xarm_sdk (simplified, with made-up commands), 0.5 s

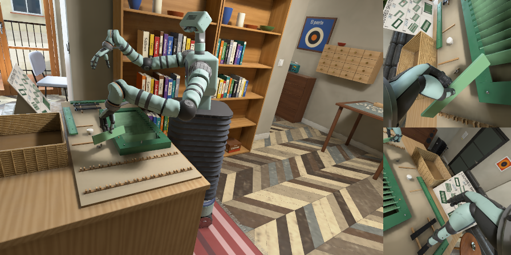R 613 -24 301, 0 0 -100, 70 72 0, 81, tips 13 -10 103, 18 89 104, 3 90 105. L 464 478 124, -20 23 -95, -86 42 28, 1, tips 13 -33 104, 20 -46 106, 5 -46 105. Base. Camera 261 1429 600, -15 -90 -40, -99 11 13
right.set_servo_cartesian([612.9, -24.5, 300.6, -179.8, 0.0, 135.9])
right.set_gripper_position(850)
right.move_thumb(12.7, -10.4, 103.3)
right.move_index(17.8, 89.1, 104.2)
right.move_middle(3.4, 89.7, 105.3)
left.set_servo_cartesian([464.2, 477.9, 124.4, 163.5, 6.7, -118.2])
left.set_gripper_position(12)
left.move_thumb(12.6, -32.7, 104.0)
left.move_index(20.3, -46.4, 105.5)
left.move_middle(5.2, -46.4, 105.3)
base.move(0.0, 0.0, 0.0)

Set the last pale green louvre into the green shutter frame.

right.set_servo_cartesian([612.9, -24.4, 300.6, -179.8, 0.0, 135.9])
right.move_thumb(12.6, -10.3, 103.3)
right.move_index(17.8, 89.0, 104.3)
right.move_middle(3.4, 89.6, 105.3)
left.set_servo_cartesian([379.4, 370.0, 109.9, 146.2, 3.1, -145.7])
left.set_gripper_position(0)
left.move_thumb(14.6, -46.3, 98.8)
left.move_index(18.7, -39.7, 103.1)
left.move_middle(4.7, -39.5, 102.1)
base.move(0.1, 0.2, 0.0)
